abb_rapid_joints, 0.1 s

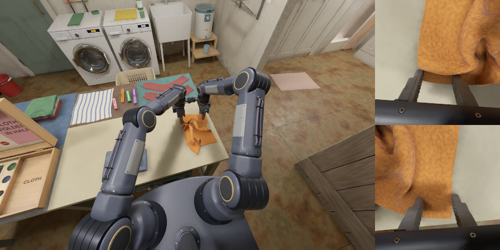R joints 14 57 9 74 -35 54 -73, 564 -274 836, -4 0 -100, 100 -7 -4, 46. L joints -26 89 10 34 -28 72 -56, 579 -130 836, -5 0 -100, -99 10 4, 46. Torso joints 554. Base. Head -16 56. Camera 43 -22 1556, 54 -16 -83, -28 -96 0
T_ROB_R: MoveAbsJ [14.0,56.7,8.5,74.4,-35.0,53.8,-72.8], vmax, fine, tool0;
T_ROB_R: g_MoveTo 45.6;
T_ROB_L: MoveAbsJ [-26.2,88.5,10.5,33.6,-28.1,72.3,-55.6], vmax, fine, tool0;
T_ROB_L: g_MoveTo 46.4;
Set_torso [553.7];
Set_base [0.0,0.0,0.0];
Set_head [-16.2,55.6];

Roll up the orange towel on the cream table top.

T_ROB_R: MoveAbsJ [14.1,57.1,8.4,74.4,-35.1,53.5,-72.8], vmax, fine, tool0;
T_ROB_R: g_MoveTo 45.7;
T_ROB_L: MoveAbsJ [-26.3,89.2,10.5,32.7,-28.1,72.6,-55.8], vmax, fine, tool0;
Set_base [0.0,0.2,0.0];
